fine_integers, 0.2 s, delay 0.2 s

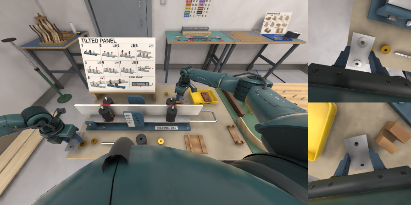R 557 -333 18, 1 0 -100, -54 84 0, 48. L 390 308 52, 1 0 -100, -26 -97 0, 48. Base. Head -15 49. Camera 105 -20 551, 64 -17 -75, -26 -97 0
55733,-33298,1762,-8871,30058,-19,4783,39037,30834,5249,31136,-4104,119,4756,0,0,0,-2601,8506

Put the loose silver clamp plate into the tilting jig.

55736,-33299,3761,-9913,29731,-9,2979,39031,30825,5310,31137,-4108,126,3014,7,5,-3,-2597,8503
